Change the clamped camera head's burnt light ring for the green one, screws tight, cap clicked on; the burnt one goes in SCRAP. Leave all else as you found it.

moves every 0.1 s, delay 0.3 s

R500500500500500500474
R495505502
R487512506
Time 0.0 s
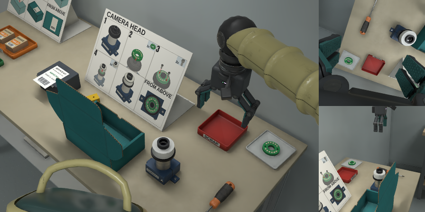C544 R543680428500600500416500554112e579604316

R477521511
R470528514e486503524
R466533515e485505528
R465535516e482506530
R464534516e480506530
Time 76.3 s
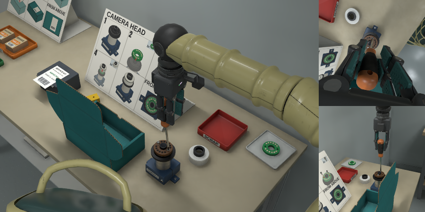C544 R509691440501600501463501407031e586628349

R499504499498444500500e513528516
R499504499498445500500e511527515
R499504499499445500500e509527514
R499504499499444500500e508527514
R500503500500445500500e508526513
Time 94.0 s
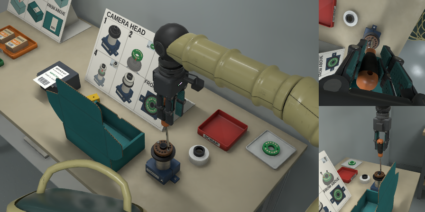C544 R509691440500600501454501411031e586629349

R499503500499444500500e513529515
R499503499499444500500
R500503499499445500500e511528514
R500503499499445500500
R500503499498445500500e508527513
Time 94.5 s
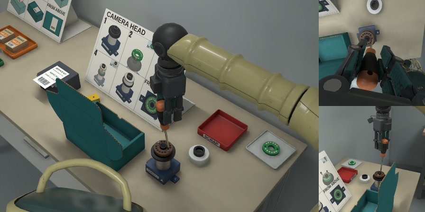C544 R509691440501600501555500416031e593642357

R500500500499461500500
R500496501499484500500
R500494500500512500500
R500496500500537500500e496484492
R501498500500551500500e495480490
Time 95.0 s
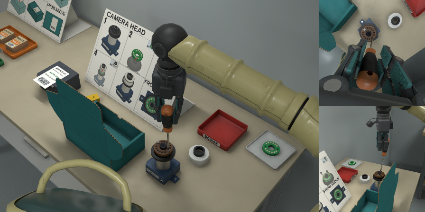C544 R509691440501600500599499485031e596652362

R501500501500554500500
R501499500500554500500e491476487
R500498499501555500500e491477487
R501499500501557500500
R501499500500557500500e486473486
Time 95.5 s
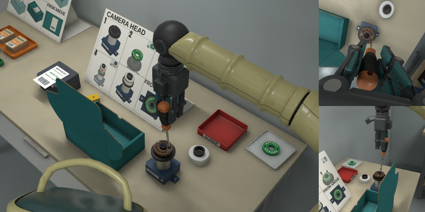C544 R509690440500600499561500421031e592641356

R500499499500557500500
R501499499500557499500e483474485
R501499499500558499500
R500499499500559500500e478472484
R500499499500559500500
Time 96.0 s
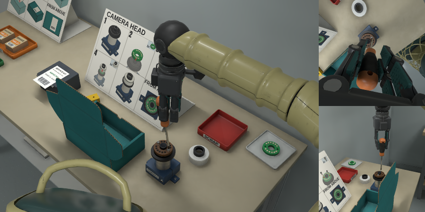C544 R509690440500600500461500408031e585627348

R501499499501560500500e473472483
R500499499501560499500
R500499499500560500500e466473484
R499499500500559500500e464475485
R500499500501559500500e460476485
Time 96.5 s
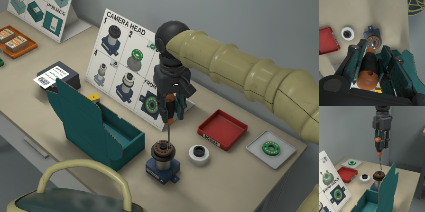C544 R510690440500600500402500482031e574614341

R500499500501560499500
R499498500500560499500e453479486
R499498500500558500500
R500500500501548500500
R500499500501536499500e468492493
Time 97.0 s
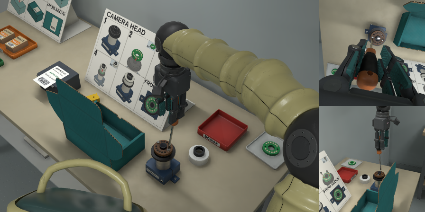C544 R509689439500600500451500587031e547598331

R499499500500520499500
hold
hold
hold
hold
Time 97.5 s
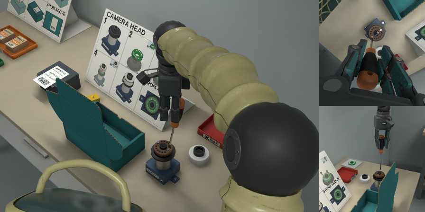C544 R509689440500600500515500599031e533595329

hold
R499501500
R498503499
R499505499
R500506500
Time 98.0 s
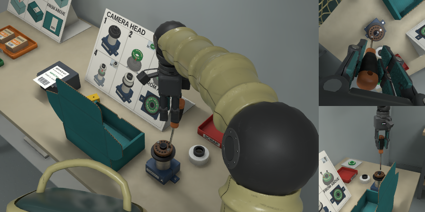C544 R509689440500600500515500599031e534595329

R500504500
hold
hold
R500503500500477500500
R500503500499453500500e543512509
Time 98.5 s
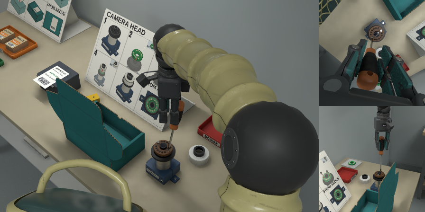C544 R508691439500600501515499599031e533595329

R501503500499444501500
R502503499499444502500e553520514
R500503499499443501500
R500503499498442501500e547525517
R500503499498443501500
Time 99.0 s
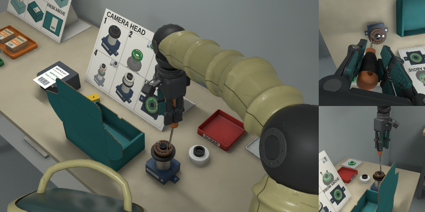C544 R509691439500600501444499583031e551600332

R501503499498443501500e540529519
R500504499498443500500
R500504500498443500500e534531520
R500504500498443500500e531532520
R501504500497443501500e528533519
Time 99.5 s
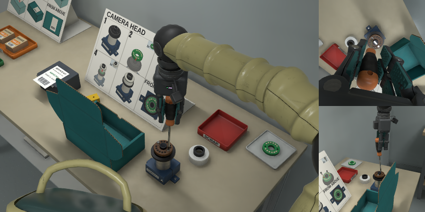C544 R509691439500600502400500502031e569610338

R500504500498443501500e524532519
R500504500498442500500e522531519
R499504501498442500500e519531519
R499504501498443500500e516531518
R499504500498444500500e514530517
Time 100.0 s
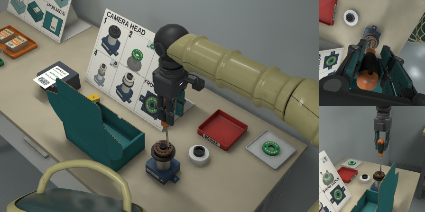C544 R509691440501600501458501409031e586628348

R499503500498443500500e513529516
R499503500498443500500
R499503500499447500500e509526514
R500503500499467500500
R500503500499488500500
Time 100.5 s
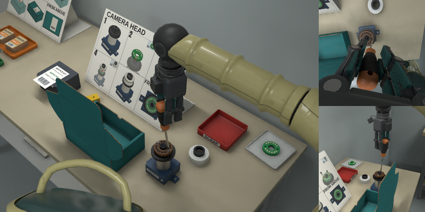C544 R509691440500600500558500419031e593642356

R500503500
hold
R500502500
R501494499500500500500
R503487497502502498500
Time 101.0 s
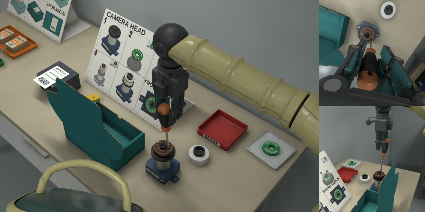C544 R509691440500600500579500439031e595646359

R508492491508506493500
R512505486515509487500e505478476
R516520484519510482500e502476475
R517530483521511479500e495473478
R517538483521512477500e485473486
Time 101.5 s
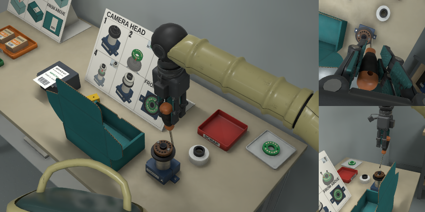C544 R511689438507599508575500434031e595642355

R516542482521511475500e474474496
R516545483520510474500e464477508
R516544483518509474500e456482518
R515545483517506475500e452490527
R514547484515504477500e449500535
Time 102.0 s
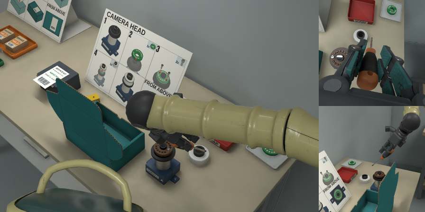C544 R521710428554574540559500419031e586627347

R512548486514502479500e449510542
R510549488512501481500e449520546
R508547490510500484500e454527545
R506543491508500487500e459530540
R503535494505500492500e461521529
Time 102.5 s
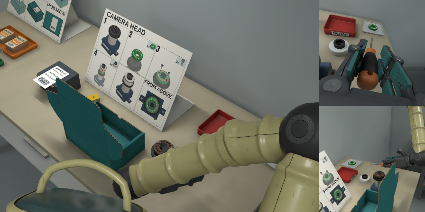C544 R528735420579534551554500416031e560628366

R501528497502501496500e462510518
R500519499e475507511
R500513500
R500507500
hold
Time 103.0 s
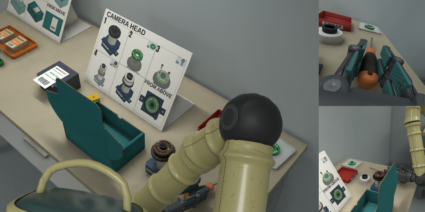C544 R530752417583518552553500415031e541638380

hold
R499500500500500500540
R500500500500500500540
R500500500500500500540
R500500499500500500524
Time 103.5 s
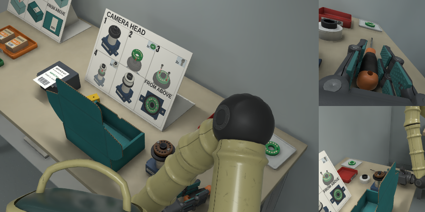C544 R530754418583519552553500415033e540639381

hold
hold
R500493501
R500480501e507484488
R498467502498499503500e517473476
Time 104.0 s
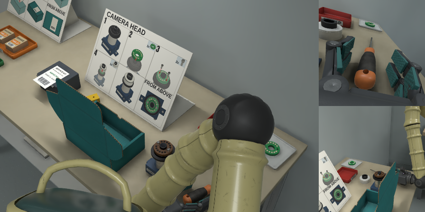C544 R530754417583519552553500415076e540639381

R495458505495499508500e528465464
R492452509492499512500e538464455
R489449512490499515500e545469452
R486452515488499519500e550480455
R483458519485499523500e553493464
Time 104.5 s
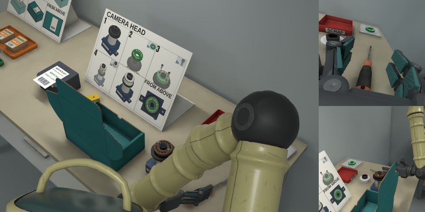C544 R528736420580530552554500416076e551625366

R480469522483498526500e552508477
R479483523481498528500e548522493
R478494523480498529500e543533505
R477500523480498529500e537540514
R477503523480498529500e531545520
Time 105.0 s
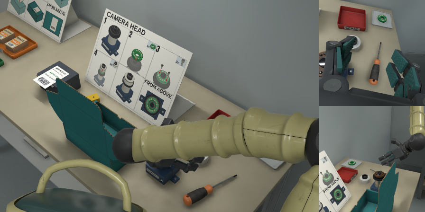C544 R519717429557573538556499417076e577623351

R478505522480498529500e525548524
R481505519483499525500e518544522
R485504515487499519500e511536518
R490503509492499512500e506524513
Re503511506
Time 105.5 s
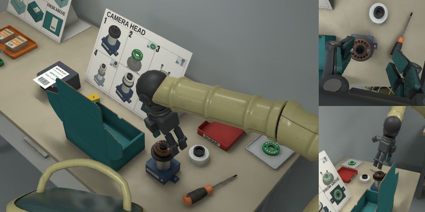C544 R508717441511599507559499419076e592645360

R499500500499500501500
hold
hold
R499510501
R499519501
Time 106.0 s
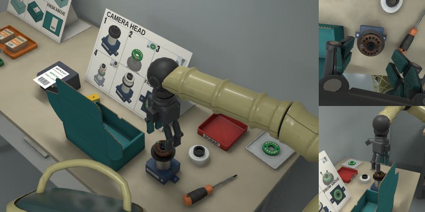C544 R505718443500600500560499420076e593651364

R500521502
R500518501e503510504
R500516500
R500515500
R499509500
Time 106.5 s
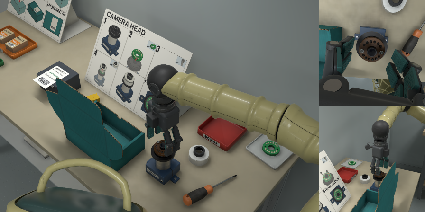C544 R505726444501600500560499420076e593655366

hold
hold
hold
R500500500500500500460
R500500500500500500460
R500500500500500500460
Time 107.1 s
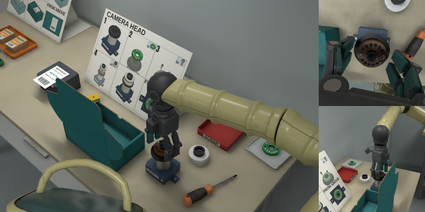C544 R505730444501600500560499420076e594656366

R500500500500500500460
R500499500500500500490
R500494500500500500490
R500488500500500500490
R500484500
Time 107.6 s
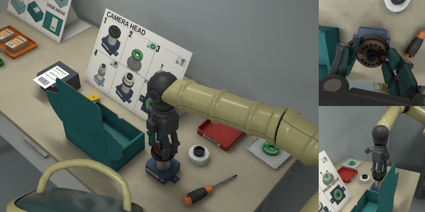C544 R505730444500600500560499420056e594656366

R502482502e500496497
R514483512e504500497
R528486523e506503497
R537492530e507507499
R540498533e507511501
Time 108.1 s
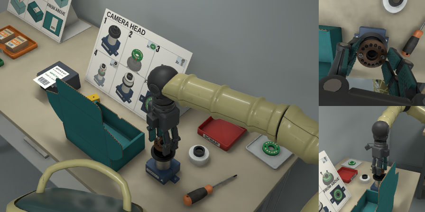C544 R506723445500600500560500420056e594654365

R540506534e506513503
R540514533e505516505
R538520531e505519506
R538523531e504519506
R537525531e502520508
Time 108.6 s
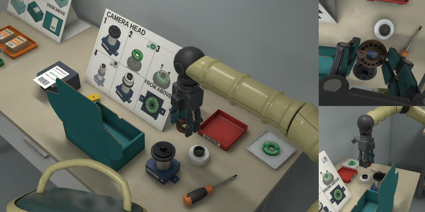C544 R524721459500600499560499420056e597659365

R536525531e501521509
R536525530e499521510
R534523529e497519510
R527518522e498515507
R519512516
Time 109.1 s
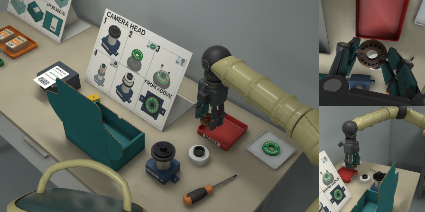C544 R547734477500600499560499420056e598672371

R509506508
hold
hold
hold
hold
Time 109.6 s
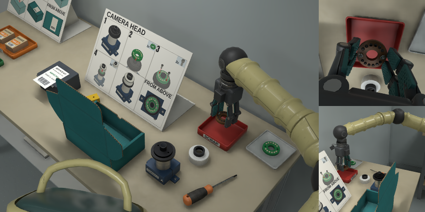C544 R558742486500600499560499420056e597677374

hold
R500508499
R501518498
R501523498
R500522498e505513500
R500521499
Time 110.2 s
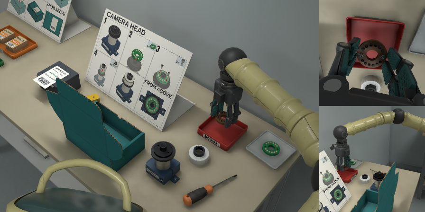C544 R558744486501600499560499420056e597678374

R500521500
R500515500
R499510499
hold
hold
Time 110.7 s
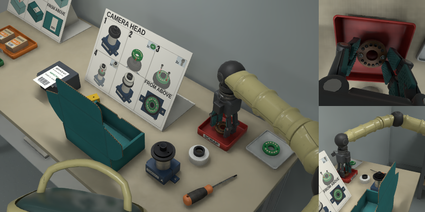C544 R559755485500600499560499420056e599683374

hold
R500501500
R500502500
hold
hold
R500503500501500500518
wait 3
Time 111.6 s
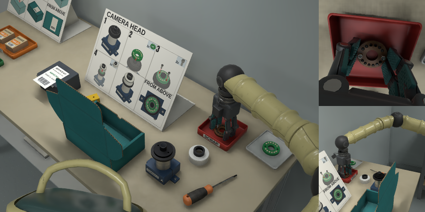C544 R558758485501600500560499420056e599684374

R500493500
R500482500e499494500
R507475497e504491494
R519476491e511489488
R532481484e520491480
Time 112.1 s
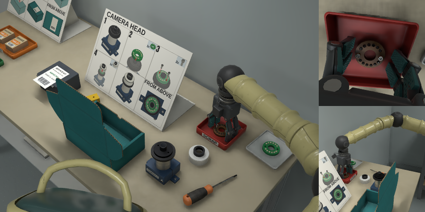C544 R559755485501600500560500420074e599683374

R540486480e525493475
R544491478e527497473
R545493477e526497472
R545495477499500500500e524498473
R543496478e522499474
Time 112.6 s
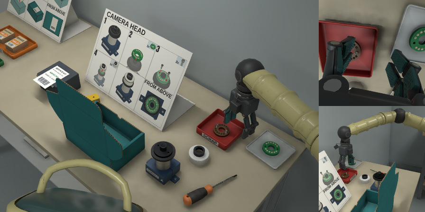C544 R575746477501600501560500420074e610678363

R537499482e518500477
R527501487e513502483
R516502492
R506501497
hold
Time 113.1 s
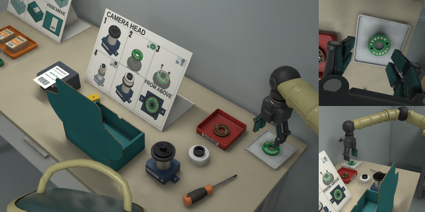C544 R596745466500600500560500420074e621678350

hold
hold
R500509499
R500518499
R500522499
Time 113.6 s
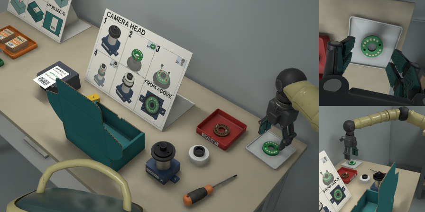C544 R598745465501600500560500420074e621679349

R500519500
R499517500e502511502
R499515500
R500509499
R500502499
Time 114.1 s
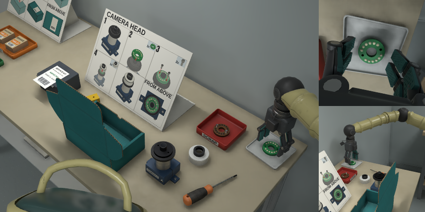C544 R598755465501600500560499420074e622683350

hold
hold
R500500500500500500460
R500500500500500500460
R500500500500500500460
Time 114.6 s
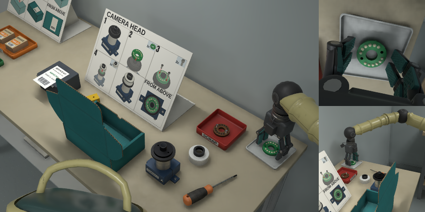C544 R598757465501600500560499420074e623684350

R500500500500500500490
R499498500500500500490
R497490500500500500490
R493480499500501500500
R480474495500503500500
R466474492500504500500e496484498
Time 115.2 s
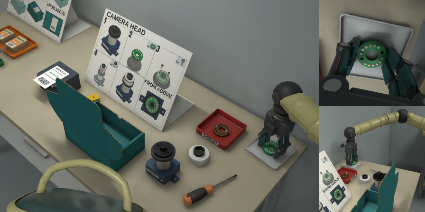C544 R598757465501600500560499420056e623684349

R458475490500505500500e494484501
R455475489499506500500e492483502
R454475489499506501500
R453476489499506501500
R453476489500506500500e488481505
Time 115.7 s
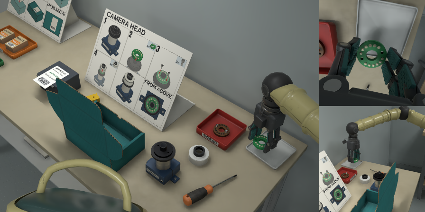C544 R583744461501600500554500416056e620674349

R453475489500506500500e488482505
R454475489499505501500e486481506
R454476489499505501500e484480506
R454476489500506500500e483481507
R453476489500506500500e481481508
